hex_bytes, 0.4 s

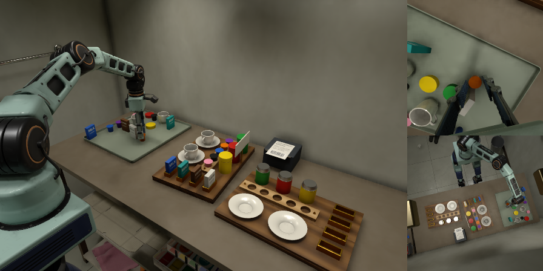R -294 594 1111, 0 100 0, 6 0 -100, 43. Base. Camera 1424, -1 49 87, 100 1 0

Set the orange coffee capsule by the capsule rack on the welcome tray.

8027FD849800800800B00800800800
